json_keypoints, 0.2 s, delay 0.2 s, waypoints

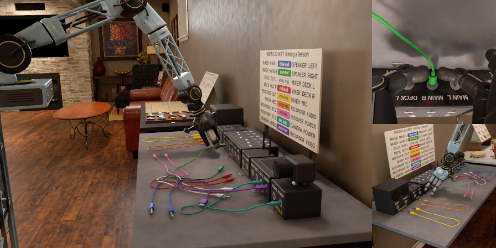R 877 58 38, 44 -3 -90, 16 99 5, 11, tips 0 -19 158, 30 95 176, 0 15 161, -30 96 176. Camera 285 -1398 469, 29 94 -20, 95 -30 -3
{"arm": {"points": [824.5, 60.7, 145.7, 874.3, 42.1, 37.0, 879.3, 73.0, 38.5], "thumb": [0.0, -19.3, 158.1], "index": [30.3, 94.9, 176.4], "middle": [0.0, 15.3, 161.2], "ring": [-30.3, 95.6, 176.1]}}

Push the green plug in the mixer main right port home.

{"arm": {"points": [819.9, 59.0, 139.9, 869.8, 42.9, 30.8, 873.0, 74.4, 32.2], "thumb": [0.0, -18.9, 158.2], "index": [30.3, 117.9, 162.4], "middle": [0.0, 15.5, 161.1], "ring": [-30.3, 115.6, 164.1]}}
